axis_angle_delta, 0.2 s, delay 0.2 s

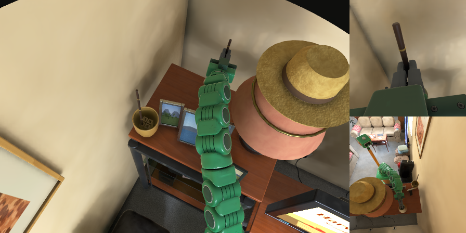R 482 -764 316, 16 -96 -22, -99 -16 1, 8. Camera 401 -91 1193, 14 -37 -92, -89 -45 4

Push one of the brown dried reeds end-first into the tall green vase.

position: 0.0 -0.1 -2.2; rotation: 0.97 -0.12 0.23 0.1; gripper: 0.6
